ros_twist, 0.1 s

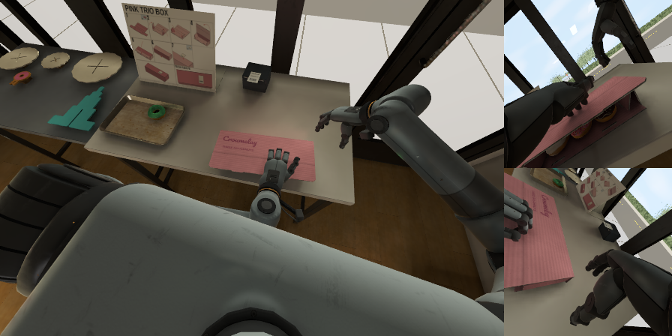R 537 -125 129, -4 -5 -100, 58 81 -6, 83, tips 16 -3 124, 28 97 125, 6 96 124, -17 96 121. L 378 11 69, 48 0 -88, -87 -12 -47, 0, tips 67 -95 79, 27 -81 104, 6 -85 111, -16 -79 106. Base. Head 19 64. Camera 108 20 612, 41 14 -90, 32 -95 0

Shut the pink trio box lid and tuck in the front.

right_twist: {linear: {x: 0.010, y: 0.104, z: -0.015}, angular: {x: -0.22, y: 0.30, z: -0.57}}
right_gripper: {position: 0.083}
right_thumb: {thumb_x: 0.000, thumb_y: 0.000, thumb_z: 0.000}
right_index: {index_x: 0.000, index_y: 0.000, index_z: 0.000}
right_middle: {middle_x: 0.000, middle_y: 0.000, middle_z: 0.000}
right_ring: {ring_x: 0.000, ring_y: 0.000, ring_z: 0.000}
left_twist: {linear: {x: -0.006, y: -0.003, z: -0.040}, angular: {x: 0.02, y: -0.04, z: 0.00}}
left_gripper: {position: 0.000}
left_thumb: {thumb_x: 0.000, thumb_y: 0.000, thumb_z: 0.000}
left_index: {index_x: 0.000, index_y: 0.000, index_z: 0.000}
left_middle: {middle_x: 0.000, middle_y: 0.000, middle_z: 0.000}
left_ring: {ring_x: 0.001, ring_y: 0.000, ring_z: -0.010}
cmd_vel: {linear: {x: 0.000, y: 0.000}, angular: {z: 0.00}}
head: {pan: 0.00, tilt: 0.00}
